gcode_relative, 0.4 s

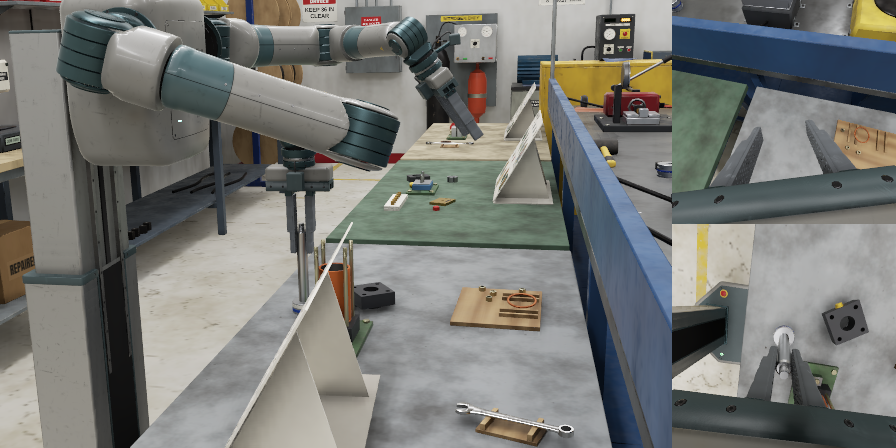R 301 122 139, 0 -1 -100, 100 0 0, 21. L 628 439 333, 54 19 -82, 34 -94 0, 68. Base. Camera 676 -1420 561, -19 95 -23, 98 19 -3

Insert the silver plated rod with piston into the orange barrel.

T1 G91 G1 X7.2 Y-2.4 Z80.3 A0.0 B0.0 C0.0 S0.1
